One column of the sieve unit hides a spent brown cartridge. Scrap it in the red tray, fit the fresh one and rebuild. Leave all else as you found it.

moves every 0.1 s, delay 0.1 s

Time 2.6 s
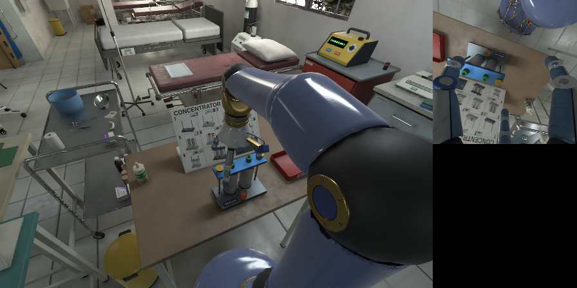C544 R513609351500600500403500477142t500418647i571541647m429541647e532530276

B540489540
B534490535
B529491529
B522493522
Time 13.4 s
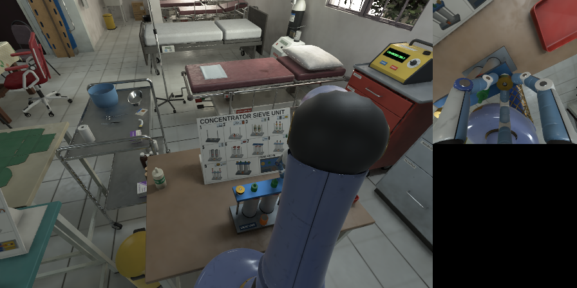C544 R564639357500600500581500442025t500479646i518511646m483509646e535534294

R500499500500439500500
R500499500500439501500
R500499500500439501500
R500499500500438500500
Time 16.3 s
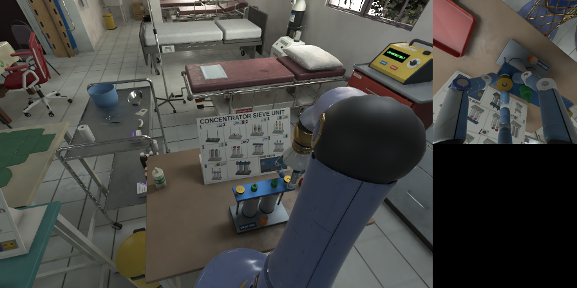C544 R564638357500600500400500491031t500476646i520512646m480512646e540534291

R499488500500560500500t500499500i501501500m498501500
R500492500500560500500t500498501i502501501m498501501
R500497500499561500500m498501501
R500499500499561500500
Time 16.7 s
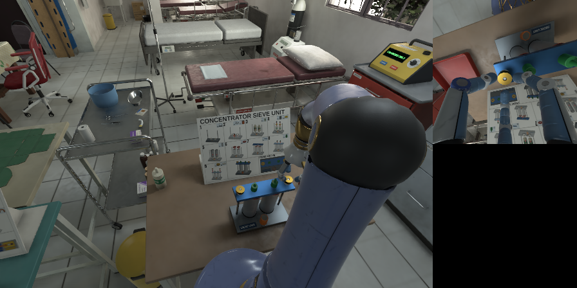C544 R564634357500600501430499571034t500475646i522513646m478513646e538533290

R500500500500561500500t500499500i501500500
R500500500500561500500
R500500500500561500500
R500500500500561500500
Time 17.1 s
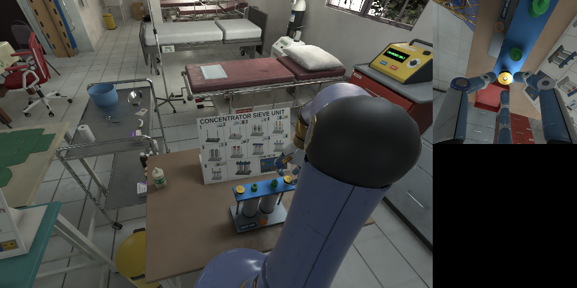C544 R564634357500600500512500599036t500474647i523513647m478513647e537533290

R500500500500561500500
R500500500500561500500
R500500500500561500500
R500499500500561500500
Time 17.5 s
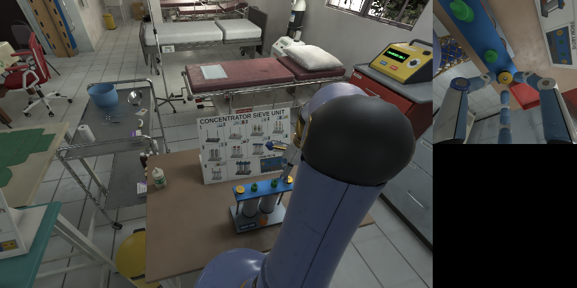C544 R564634357500600500585500552036t500474647i523513647m478513647e536533290

R500500500500561500500
R500506500500560500500
R500511500500560500500
R500512500499561500500
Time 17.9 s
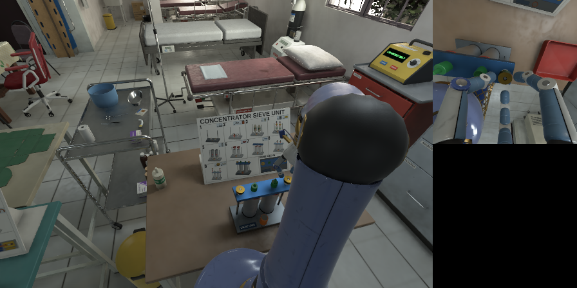C544 R564635357500600500594500466036t500474647i523513647m478513647e535534292

R500509500500557499500t500503500i498499500m502498500
R500505500500535499500t500505500i496498500m504497500
Rt500505500i496498500
R500500500500500500500t500505500i496498500m504498500
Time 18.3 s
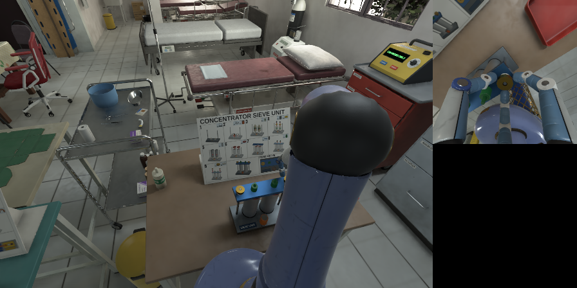C544 R564639357500600500555500416030t500477647i520512647m480511647e535534294

R500500500500493500500t500502499i497498499m503499499
R500500500500473500500t500506497i492495496m508496496
R501500500500452500500t500510495i487492493m513493493
R500499500500441500500t500511495i487491493m513493493
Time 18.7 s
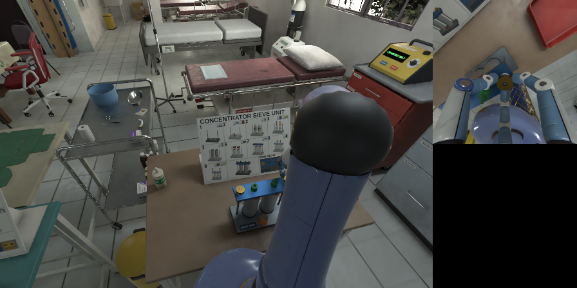C544 R564639357500600500575500433025t500479646i518511646m482510646e535534294

R500499499500439500500
R500499499500439501500
R500499500500438501500
R500499500500439500500
